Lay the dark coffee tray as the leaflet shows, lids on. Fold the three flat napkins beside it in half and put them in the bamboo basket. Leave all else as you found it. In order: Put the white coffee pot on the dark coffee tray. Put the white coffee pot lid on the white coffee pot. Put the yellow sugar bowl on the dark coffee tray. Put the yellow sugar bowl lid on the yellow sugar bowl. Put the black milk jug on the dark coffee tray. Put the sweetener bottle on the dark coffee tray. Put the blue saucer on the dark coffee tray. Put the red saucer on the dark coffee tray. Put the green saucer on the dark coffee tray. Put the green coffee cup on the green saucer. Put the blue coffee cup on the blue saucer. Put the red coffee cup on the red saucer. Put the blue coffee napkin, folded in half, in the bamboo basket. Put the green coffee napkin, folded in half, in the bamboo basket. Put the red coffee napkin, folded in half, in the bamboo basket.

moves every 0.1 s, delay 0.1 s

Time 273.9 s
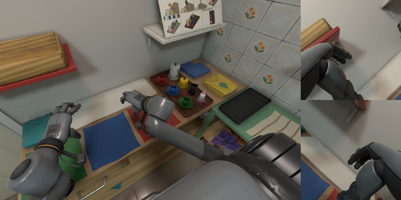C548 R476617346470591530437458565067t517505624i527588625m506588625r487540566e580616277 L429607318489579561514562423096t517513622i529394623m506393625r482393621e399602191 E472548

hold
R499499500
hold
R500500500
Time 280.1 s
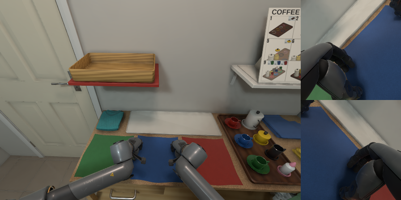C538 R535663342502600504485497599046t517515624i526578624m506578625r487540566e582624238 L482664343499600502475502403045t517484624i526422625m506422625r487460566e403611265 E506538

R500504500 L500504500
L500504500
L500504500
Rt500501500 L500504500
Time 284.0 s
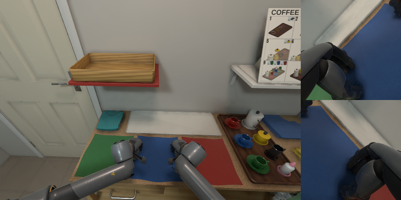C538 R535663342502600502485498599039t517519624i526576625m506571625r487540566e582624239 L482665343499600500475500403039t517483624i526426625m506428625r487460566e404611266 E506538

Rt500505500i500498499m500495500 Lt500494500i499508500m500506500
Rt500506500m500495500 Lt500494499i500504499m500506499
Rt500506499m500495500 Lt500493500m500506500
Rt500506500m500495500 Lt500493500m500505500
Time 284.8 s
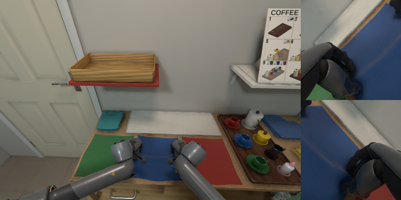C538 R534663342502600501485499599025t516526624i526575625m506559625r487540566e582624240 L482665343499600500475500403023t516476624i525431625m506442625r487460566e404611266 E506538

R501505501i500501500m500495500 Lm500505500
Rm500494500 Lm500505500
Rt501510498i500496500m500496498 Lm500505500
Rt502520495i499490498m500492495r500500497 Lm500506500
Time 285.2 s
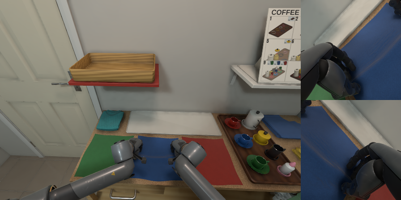C538 R535663342502600502485499599023t517525623i526575625m506555625r487540566e582624239 L482665343499600500475500403021t516476624i525431625m506447625r487460566e404611266 E506538

Rt503528490i499485496m500488492 Lt501492499i500502500m500502499
Rr500500497 Lt502481495i499508498m500506495r500500498
R500504499t501516494i499490498m500491496r500500497 Lt503470491i499513497m500510493r500500497
R500504500m500490496r500500497 Lt504469489i499513496m500511493
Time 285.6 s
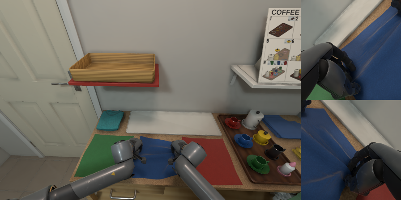C538 R535664342502600502485499599000t520545618i525564622m506550622r487540563e582624239 L482665343499600500475500403008t517469623i525436624m506453622r487460565e404611266 E506538

Rt500511496i500494500r500500497 Lm500510495r500500497
Rt500513495i499493499m500488495r500500497 Lm500511495r500500497
R501505500i499492498m500488494 L499504501t501479492i500505499
Rt500514494i499491498m500487494r500501498 L499505501500500500500m500512494r500500497
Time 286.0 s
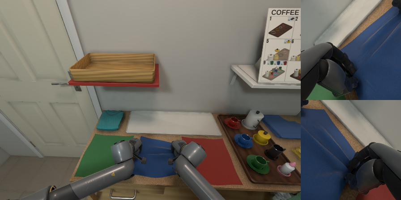C538 R535663342502600502485498599000t520546619i525562623m506549623r487541560e582624239 L482665343499600500475500403000t519463621i524443622m506452623r487460562e404611265 E506538

Rt500515493r500501498 Lt501479491i500506498m500513493
Rm500487493 Lt501478491i499507497m500514493r500499497
Rt500516493i499490497r500501499
Rm500488493 Lr500499498
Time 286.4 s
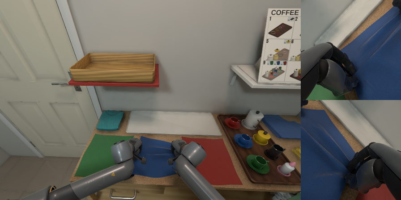C538 R535663343502600502485498599000t520545620i525562623m506546623r487542557e582624240 L482665343499600501475501403000t519462621i524443622m506453623r487459559e404611266 E506538

R501505499r500501499 Li499508498r500499498
hold
Rt500516492i499489497 L499505500t501477490r500499499
Li499508497
Lt501476490
Rt500517492i499489496
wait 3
R500505500
hold
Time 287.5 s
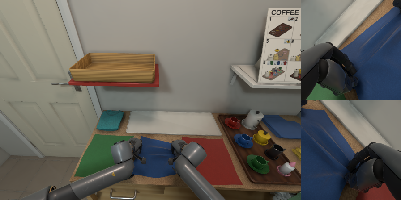C538 R535663342502600502485498599000t520546620i525562624m506546624r486543556e582624239 L482665343499600501475501403000t519462622i524443623m506453624r486457556e404611265 E506538

hold
hold
L499505501
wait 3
R501503500 L499503500
R501501500 L499501500
R500497500 L499498501
R500493500 L499494501i499509497
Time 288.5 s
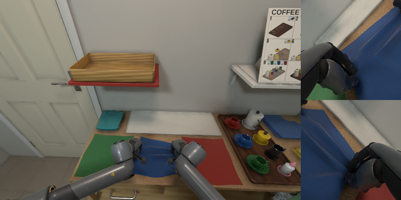C538 R535663342502600501485499599000t520546620i525562624m506546624r486543556e582624239 L482665343499600501475500403000t520460622i524444623m506453624r486457556e404611265 E506538

R501490500 L500490500
R501489500 L500489499
R500489500 L500489500t500478490
R500489501 L500489501
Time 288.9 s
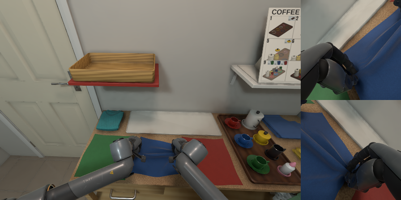C538 R535659342502600501485499599000t520547620i525562624m506545623r486543556e582624240 L482661343499600500475500403000t520459622i524443623m506454624r486457556e403610265 E506538

R500490501 L500490500i499510496
R500491500 L500492500
L500495500
hold
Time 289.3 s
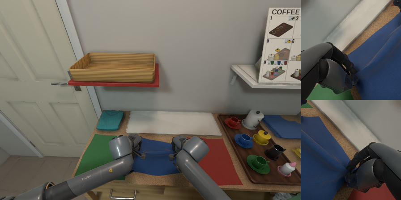C538 R535655342502600501485499599000t520547620i525562624m506545623r486543556e583623240 L482657343499600500475500403000t520459622i524443623m506454624r486457556e403609266 E506538

hold
hold
R500500500
R500502500 L500502500
R500505500 L500506500
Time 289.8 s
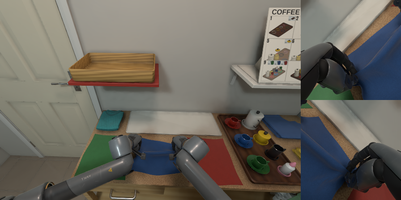C538 R535655342502600501485499599000t520547620i525562624m506545623r486543556e583623241 L482657343499600500475500403000t520459622i524443623m506454624r486457556e403609266 E506538

R500508500 L500509500
R500510500 L500510500
R500510500 L500510500
R500510500 L500511500
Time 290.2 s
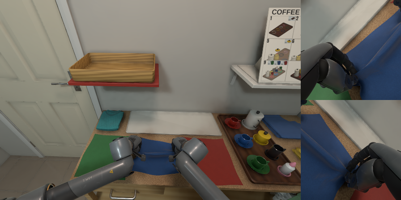C538 R535658342502600501485500599000t520547620i525562624m506545623r486543556e582623240 L482661343499600500475500403000t520459622i524443623m506454624r486457556e403610265 E506538

R500508500 L501509500
R500506499 L500507499
R500504500 L500505499
L500504500
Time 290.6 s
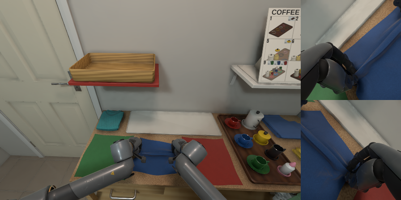C538 R535661342502600501485499599000t521547620i525562624m506544623r486543556e582624239 L482663343499600501475500403000t520458622i524443623m506455623r486457556e404611265 E506538

hold
Lm500507496
hold
hold
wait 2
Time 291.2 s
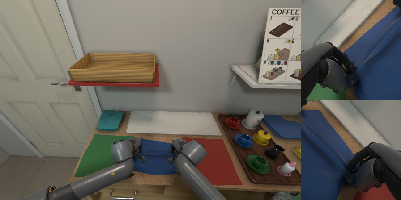C538 R535662342502600501485499599000t521547620i525562624m506544623r486543556e582624239 L482664343499600500475500403000t520457621i524442624m506460621r486457556e404611265 E506538

L500501500
L500502500
L500503499501500500500
L500503499
L500503500
